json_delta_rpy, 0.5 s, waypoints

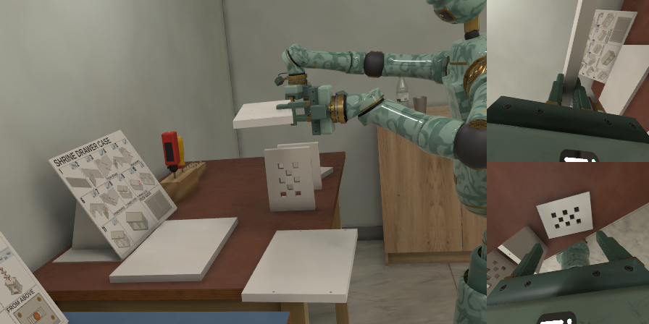R 616 -284 1008, 0 -1 -100, -34 -94 1, 100. L 581 312 1114, 100 -9 1, 1 1 -100, 17. Base. Camera 356 1683 1297, 23 -95 -21, -97 -21 -11

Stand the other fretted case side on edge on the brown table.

{"right": {"position": {"x": -1.6, "y": 0.3, "z": -128.6}}, "left": {"position": {"x": -0.1, "y": -0.3, "z": 0.7}, "rotation": {"roll": -0.2, "pitch": -0.6, "yaw": 0.0}, "grip": 0.00}, "base": {"forward": 0.0, "left": -0.1, "turn_left": 0.0}}
